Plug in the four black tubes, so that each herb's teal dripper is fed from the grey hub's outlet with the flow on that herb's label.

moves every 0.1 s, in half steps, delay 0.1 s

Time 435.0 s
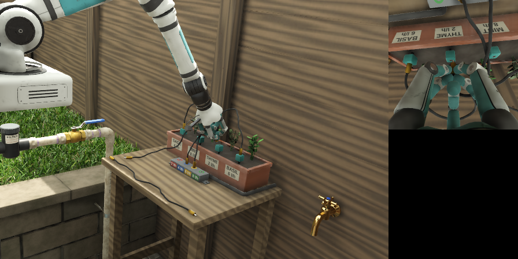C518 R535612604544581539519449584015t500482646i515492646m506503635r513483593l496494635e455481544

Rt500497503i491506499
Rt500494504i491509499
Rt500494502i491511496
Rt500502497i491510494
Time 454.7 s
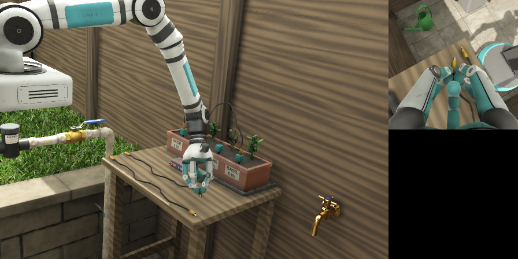C518 R519640539511584446429544554013t500486648i517497648m507505643r513483593l494496642e464502544

Rt500513488i481498490
Rt500502498i489498493m488484485
Rt500499501i493497494
Rt500498502i497498497m488484484
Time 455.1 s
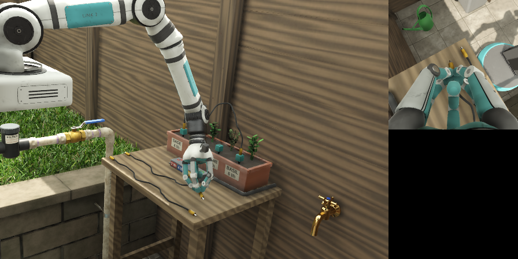C518 R519640539511584446429544554011t500487645i511496646m505505642r513483593l494497642e464502544

Ri500500499l518507484
Ri501501501
Rt500501500i501502502
Ri501502501
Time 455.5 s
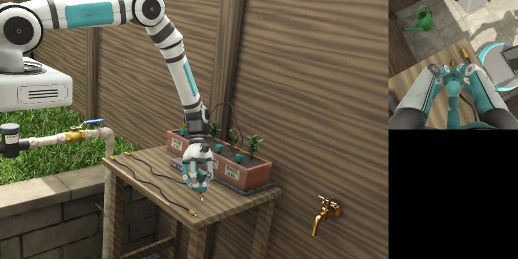C518 R519640539511584446429544554013t500485647i513494646m506504641r513483593l494496642e464502544

Ri500503501
Ri498504499m487486484
Ri496504498
Ri494504497
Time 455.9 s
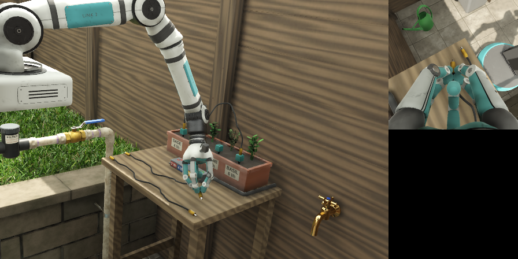C518 R519640539511584446429544554013t500484647i516496648m506504641r513483593l494496641e464502544

Ri492503496
Rt500504498i495501497l518508484
R498490499503500499500t500505497i497500498
R499462502508506493500t500507496i498500499
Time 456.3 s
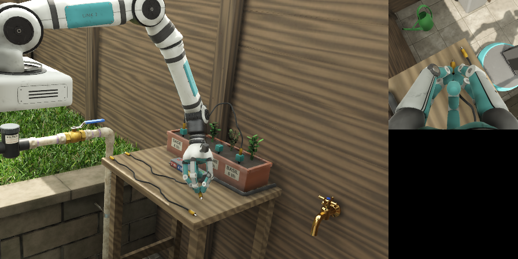C518 R519640539511584446429544554012t500485647i515496647m505504641r513483593l494496641e464502544

R501434507513512484500t500505497i496499498m487486484
R501424514517514480500t500502499i495499497
R502430522522516480500t500501500i493499497
R504438527524518481500t500501500i492499496
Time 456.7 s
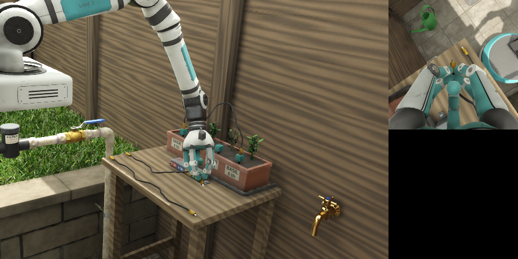C518 R519627541517587455439546565013t500485647i515495647m506504641r513483593l495496641e461489542

R505446530524518481500i490500496
R503454533524518481500t500503498i489501495
R504458536525518482500t500505497i489503495
R505462537527516483500t500507496
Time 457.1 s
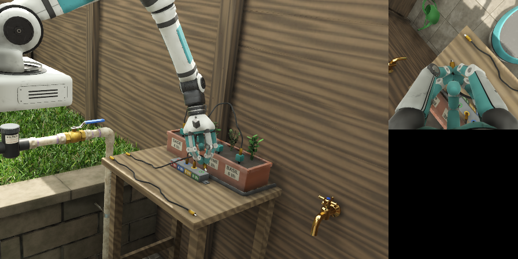C518 R520617549525591468455540580013t500484647i514495647m506504640r513483593l495496641e455477539

R505466537526516485500t500509496i489504495
R504470539525518486500t500510496i490505495
R508474540527518487500t500504499i490505494
R508476540529518488500t500501500i491504494l518507484
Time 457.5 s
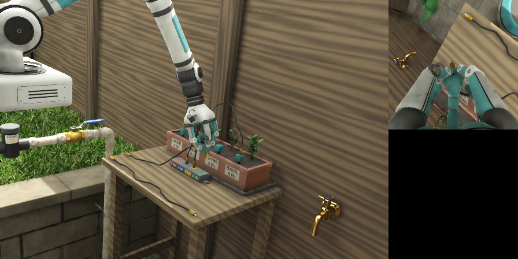C518 R522610557531593480468530590011t500487646i513496647m505505641r513483593l494497641e451470538

R507478542529518488500t500499500i493502495
R508480545531518489500i498500498
R508484545530518491500t500501498i500500499
R511486544531518494500t500504496i499500500
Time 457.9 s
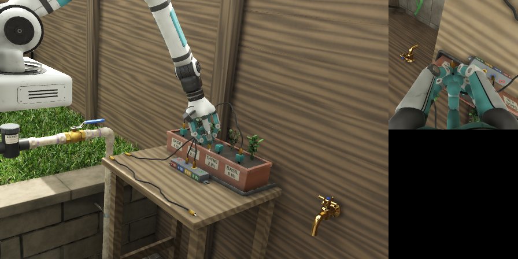C518 R524606568539592498485509598013t500485647i514495647m505504640r513483593l494496641e448466537

R510488546531518496500t500506495i499501500
R511490547531518496500t500503499i498502500m487486484
R511492547531516496500t500501501i496502499
R513496548530516498500i495503498
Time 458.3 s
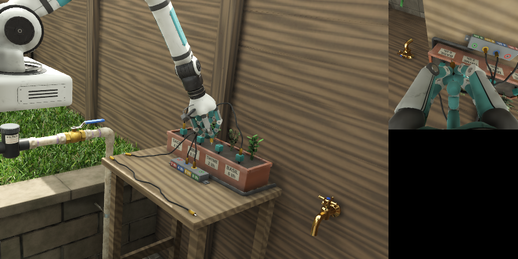C518 R526604578542590511497489599012t500485646i515495647m506504640r513483593l494496641e448466538

R513498548531516501500i494503497
R514502550531516501500i493502496
R518506551533516502500t500504499i492502495
R520514551532516503500t500506498i491502494
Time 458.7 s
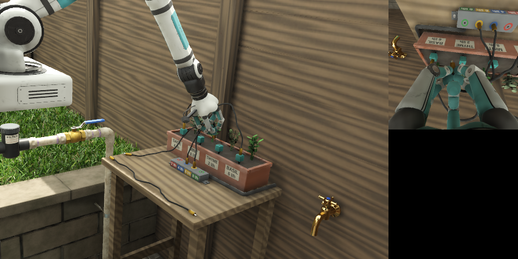C518 R530604591545585528510464593013t500485647i514496647m505504640r513483593l494496641e449469539

R521520550529514504500t500507496
R523526542520508501500t500508495i491502494
R521524529509502500500t500508495i496501498
R510512515t500503498i499500500
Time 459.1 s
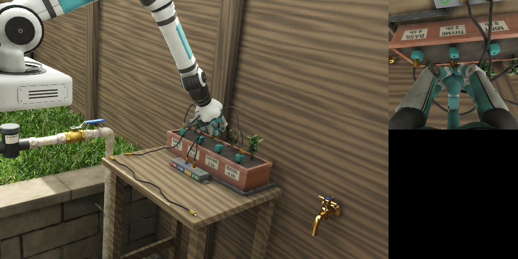C518 R535609602546580538519449584011t500486646i513496646m505504640r513483593l494497641e453477542

R503502504503500499500t500501500
R499498497t500500501i499500500
Ri498501500
Rt500501499
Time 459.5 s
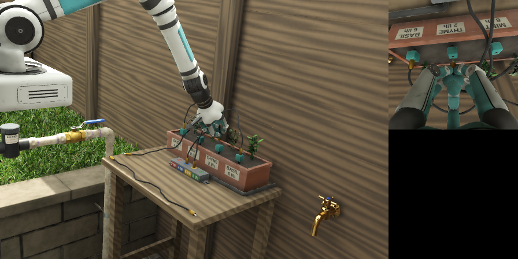C518 R536610603546580539519448583013t500485648i514495647m506504640r513483593l494496641e454480543

Rt500503497i496502499
Rt500505496i495502498
Rt500506495i494503497
Rt500503499i494503496
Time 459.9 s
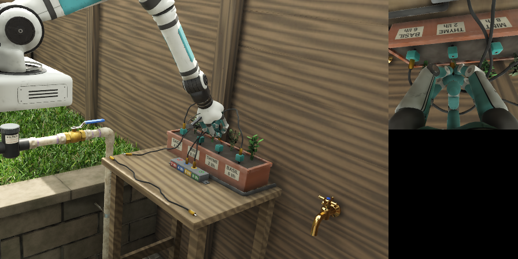C518 R536610603546580539519448583012t500485646i514495648m506504640r513483593l494496640e454480543

Rt500501501i493503496
Ri493503495
R498502499t500501500i493503495
R497506501t500502499
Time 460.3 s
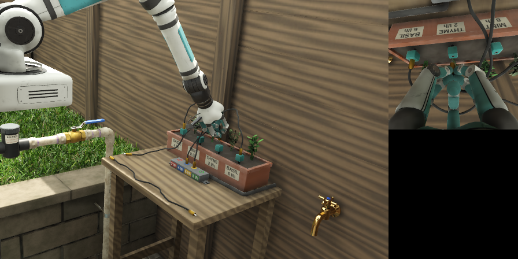C518 R536610603546580539519448583013t500485647i514496647m505504640r513483593l494496640e454480543

R497510501t500504498i496501498
R497510501t500506496i498501499
R499508502t500508495i499500500
R502506501i498501500
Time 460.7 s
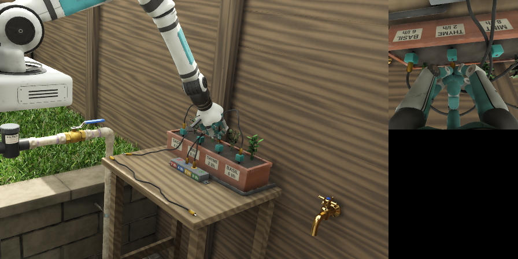C518 R536612604546580539519448583012t500485647i514495647m505504640r513483593l494496640e455481544

R502504501t500503499i497501500
R502504501t500501500i495502499
R502502501t500501500i494502498
R502502501t500501500i494502497
